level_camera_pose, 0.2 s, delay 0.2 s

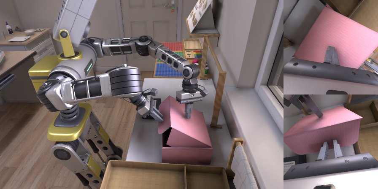R 47 617 733, 64 77 -6, -8 -1 -100, 18. L 179 621 746, -4 97 -26, -93 -13 -33, 0. Base. Camera 810, -3 55 83, 100 6 0
R512654433564577494492499400018 L545655437496597474407487467000 B500500500

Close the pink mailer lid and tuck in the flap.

R513657433565576494492499400019 L544656437495597474407487467005
